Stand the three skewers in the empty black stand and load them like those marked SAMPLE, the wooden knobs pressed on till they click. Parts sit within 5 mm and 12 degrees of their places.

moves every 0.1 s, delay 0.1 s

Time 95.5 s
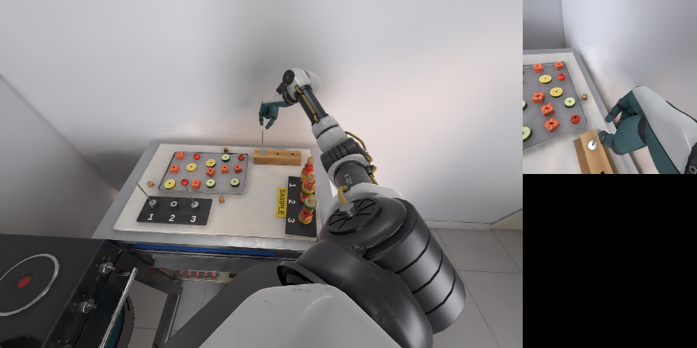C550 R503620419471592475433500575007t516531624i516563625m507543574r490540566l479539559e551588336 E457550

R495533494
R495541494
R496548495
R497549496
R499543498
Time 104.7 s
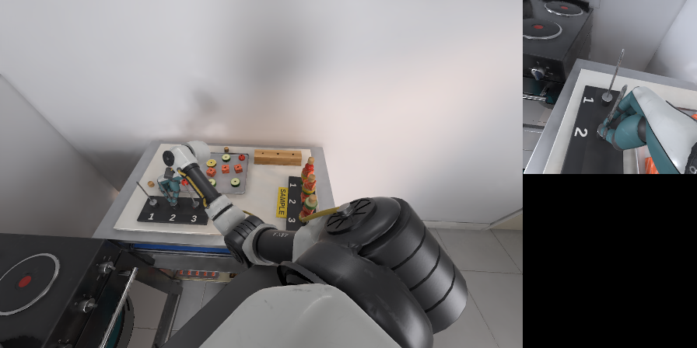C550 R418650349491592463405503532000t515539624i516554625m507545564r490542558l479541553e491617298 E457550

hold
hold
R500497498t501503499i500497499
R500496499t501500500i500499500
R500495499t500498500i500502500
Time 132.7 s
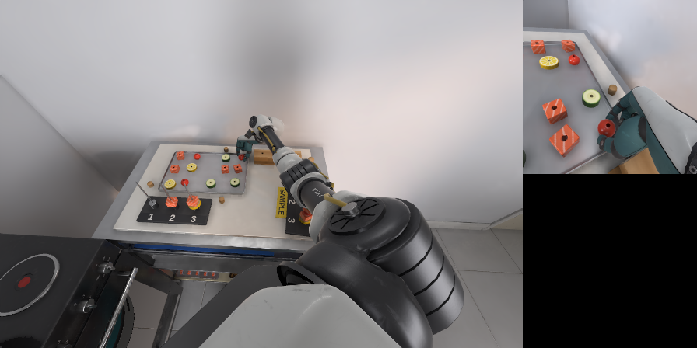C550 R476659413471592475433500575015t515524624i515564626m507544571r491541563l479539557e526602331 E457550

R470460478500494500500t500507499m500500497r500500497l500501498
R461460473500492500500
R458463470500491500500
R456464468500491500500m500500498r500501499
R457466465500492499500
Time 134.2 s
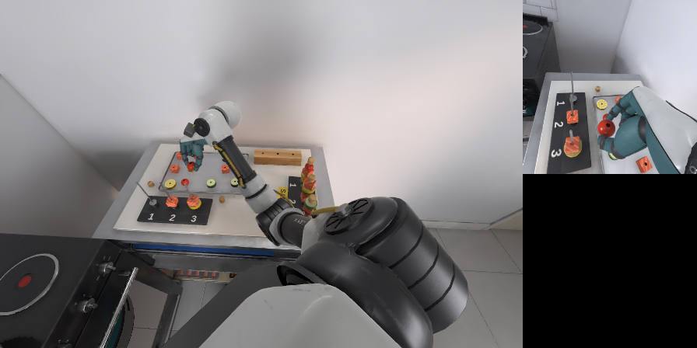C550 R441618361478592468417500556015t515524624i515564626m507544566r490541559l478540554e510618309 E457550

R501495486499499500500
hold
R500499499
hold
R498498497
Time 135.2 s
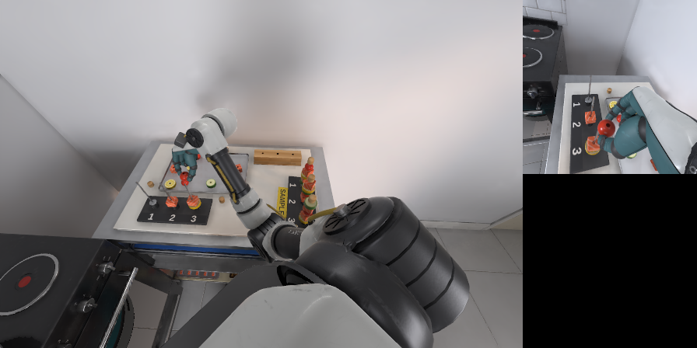C550 R438617350478592467417500555015t515524624i515564626m507544566r490541559l478540554e504621300 E457550

R498509496
R500510499
R500512499
R500521499
R499531498
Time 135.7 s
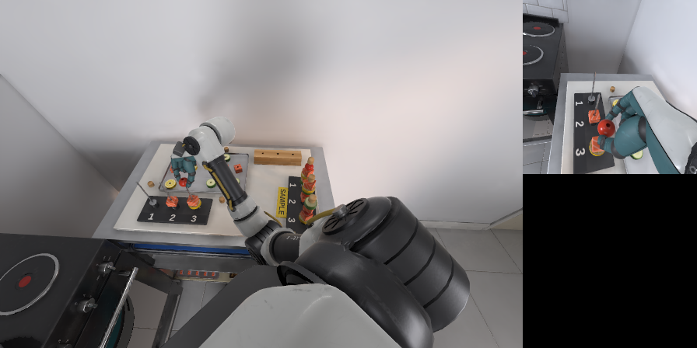C550 R437622348478592467417500555015t515524624i515564626m507544566r490541559l478540554e503623297 E457550

R500540498
R500541498t502507499
R500534499
R500522499
R500509499
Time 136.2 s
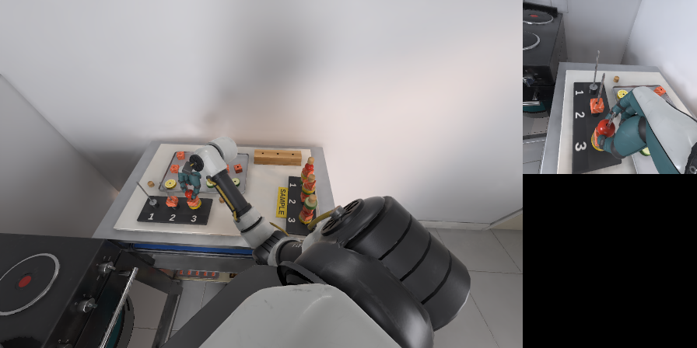C550 R437639348479592467416500555015t515524624i515564626m507544566r490541559l478540554e508626291 E457550

hold
hold
hold
R499497499t500503499i500497499
R499496499t499500500i500499500
R499495499t500498500i500502500
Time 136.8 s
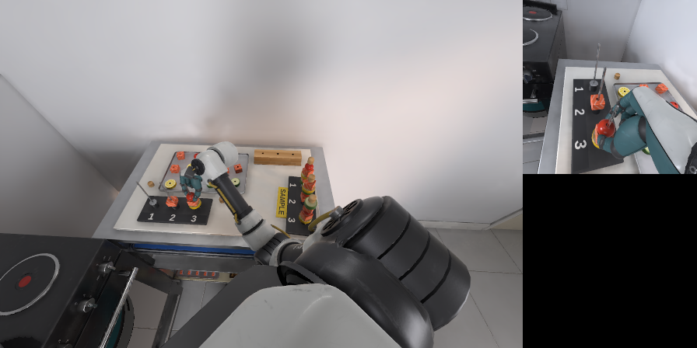C550 R437641348478592467417500555015t516524624i515565626m507544566r490541559l478540554e509627290 E457550

R500494500t500496500i500504500
R503490504500503500500t500490500i500513500m500500502r500500502l500500501
R506487509500506500500t500485500i500518500m500501503r500498503l501499503
R512490518500512500500t500490500i500514500m500500506r500498503l501498503
R516496526500516500500m499500505r500499503l500499504
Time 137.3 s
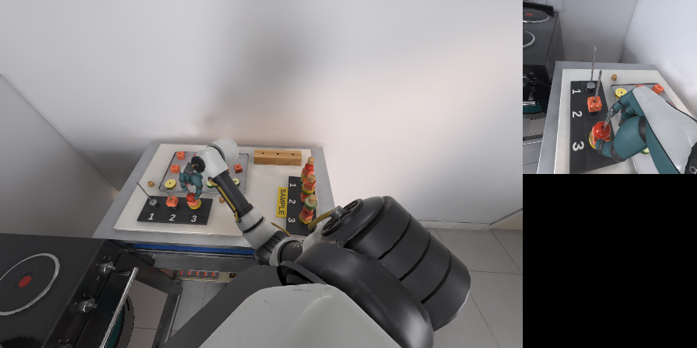C550 R438638350477592468419500558032t515514625i515577626m507544568r490541561l478540555e509626292 E457550

R519503533500520500500i500501500m499499504l500500502
R519507535500521500500m500500503r500500502l500500502
R519509535501522500500r500500502
R519510535501522500500t500501500m500500501
R519510535501523500500
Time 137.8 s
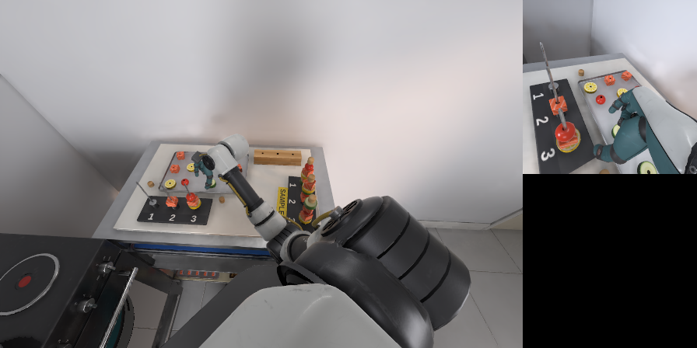C550 R446640365469592476439500580040t515509624i515584626m506544574r490540565l479539559e517626296 E457550

R520511535500522500500
R520511535500522500500
R519511535500522499500
R519510535501522499500
R518510534501521499500
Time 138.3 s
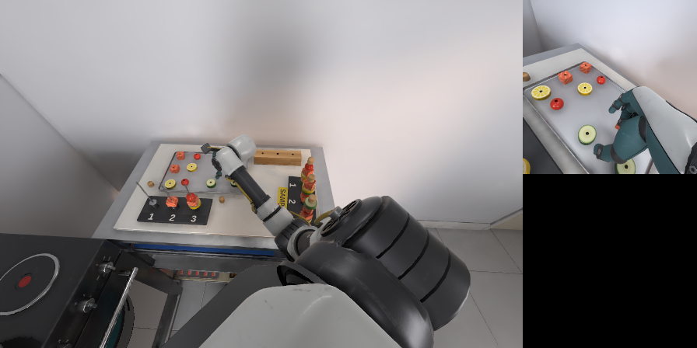C550 R455645382462592488471500596039t515510624i515584626m506544574r490540565l479539559e522625300 E457550

R515508529501518500500
R511505522501514500500
R507502511
hold
R500498499500501500500
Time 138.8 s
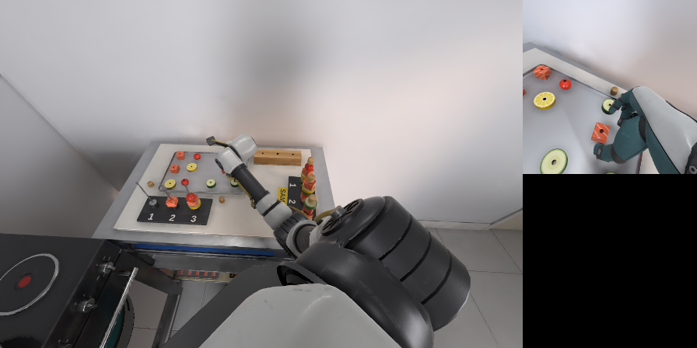C550 R462650395461592499497500600039t515510624i515584626m506544574r490540565l479539559e521624303 E457550

hold
hold
hold
R498504499500497500500t500504500i500497500
R496510500500494500500
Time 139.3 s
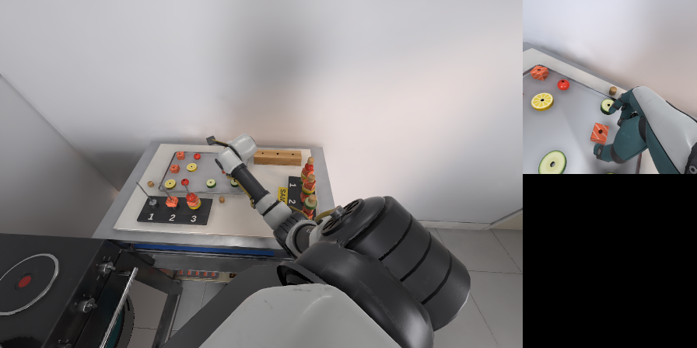C550 R462650395461592499498500600039t515510624i515584626m506544574r490540565l479539559e521624303 E457550

R495516500500492500500t500504500i500497500
R495518500500493500500t500504500i500495500
R497518499501495499500
R499515498t500504500i500495500
R500509498t500504500i500494500
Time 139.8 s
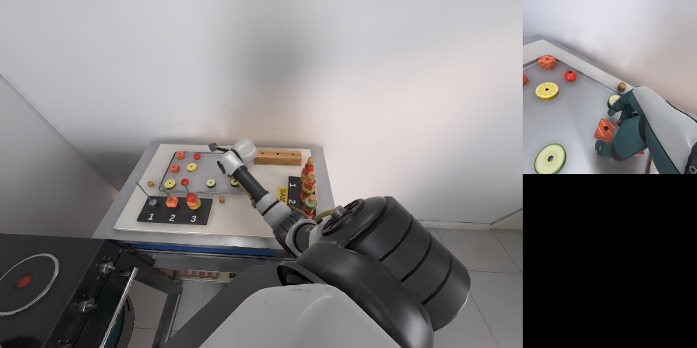C550 R460658396462592495487500599029t515516624i515577626m506544574r490540565l479539559e521623304 E457550

Rt500504500i500494500
Rt500504500i500493500
Rt500504500i500493500
Rt500504500i500493500
Rt500504500i500493500
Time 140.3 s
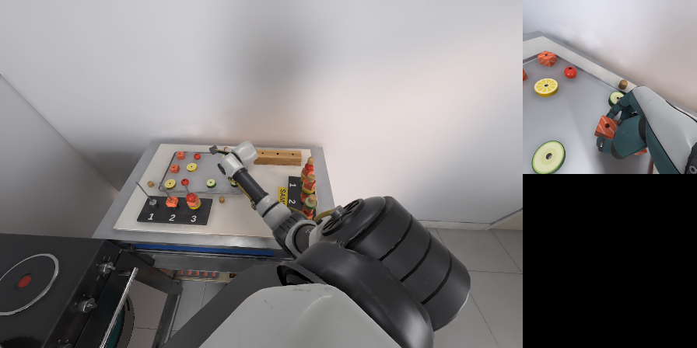C550 R460660396462592495487500599019t516522624i515568626m506544574r490540565l479539559e521624303 E457550

Rt499500500i500497499
Rt500505499i501494498m500500499r500501500l500500499
Rt500507499i500493498m500500497r500501498l501500498
R499493498t500508499r500500497l501500497
R498483497m500500497r500500497
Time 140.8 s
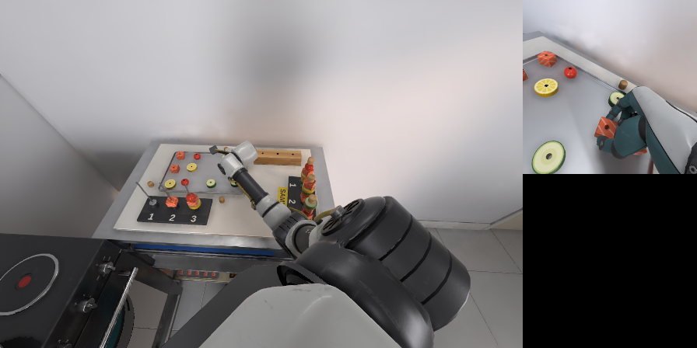C550 R460660396462592495487500599016t515523625i515564626m506544572r490541564l479539558e521624303 E457550

R491473491500497500500m500500497r500500497l500500498
R482466481500491499500t501506499m500500497l500501498
R475465474500485498500
R474467474500481498500i501494498m500500497r499501498l500501499
R478471478500479499500
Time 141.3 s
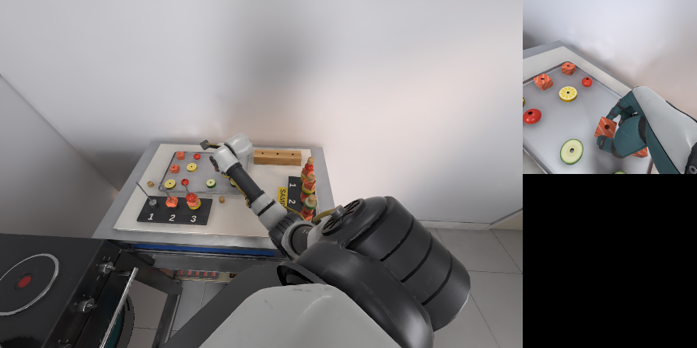C550 R453647389464593491475500597016t515523625i515564626m506544569r490540561l479540555e518623303 E457550

R482473481500479500500
R485475482500478500500
R485475482500478500500
R486475480500478500500
R487476479500479500500
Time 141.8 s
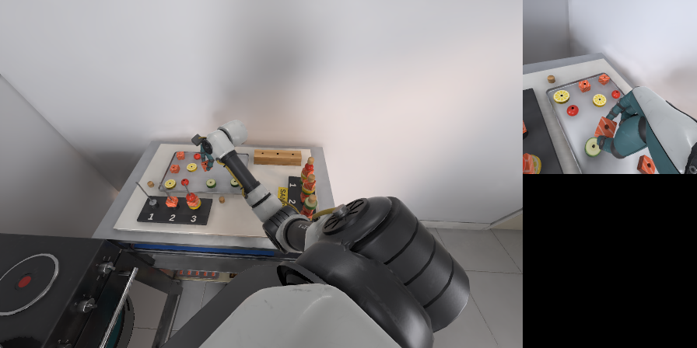C550 R445636380470593480444500583016t515523625i515564625m506544566r490541560l478540554e514621306 E457550

R488477478500478500500
R490478478500478501500
R492479478499478501500
R494479478499478501500
R495479477499478500500
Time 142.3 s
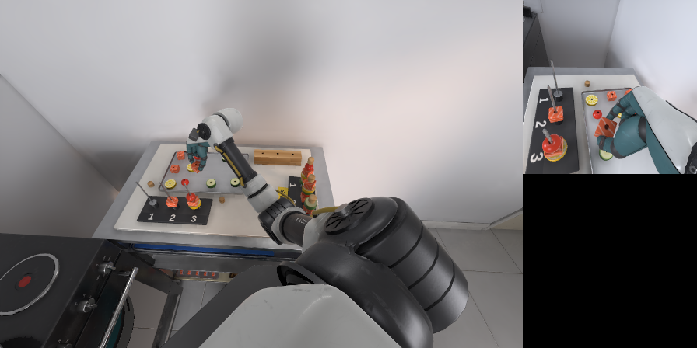C550 R441626370478593470419499558016t515523625i515564625m506544566r490541560l478540554e511618311 E457550

R495479476499478500500
R495480475498479501500
R495480474498479501500
R496483476498481500500
R497485481499484500500
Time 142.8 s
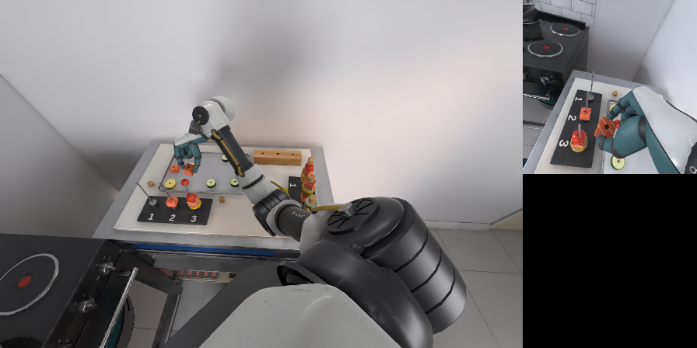C550 R439618359489592463404500527016t515523625i515564625m506544566r490541560l478540554e508614315 E457550

R498491487499490500500
R499494493
hold
hold
hold
R497500489500497500500
